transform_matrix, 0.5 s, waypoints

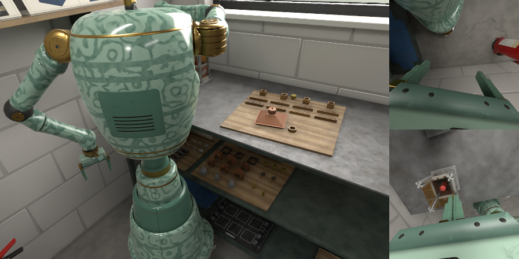R 512 -31 1095, 0 0 -100, -60 -80 0, 1. L 131 324 646, 1 1 -100, -56 83 0, 110. Base. Camera -834 -211 1497, 84 4 -54, 1 -100 -6
right matrix: 0.798 -0.603 -0.002 0.512 -0.603 -0.798 -0.004 -0.031 0.001 0.004 -1.000 1.095; gripper: 0.001
left matrix: -0.830 -0.557 0.005 0.131 -0.557 0.830 0.009 0.324 -0.010 0.005 -1.000 0.646; gripper: 0.110
base: 0.000 0.000 0.000

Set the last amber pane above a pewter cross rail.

right matrix: 0.798 -0.603 -0.001 0.512 -0.603 -0.798 -0.004 -0.032 0.002 0.004 -1.000 1.044; gripper: 0.000
left matrix: -0.830 -0.557 0.005 0.131 -0.557 0.830 0.009 0.324 -0.009 0.005 -1.000 0.646
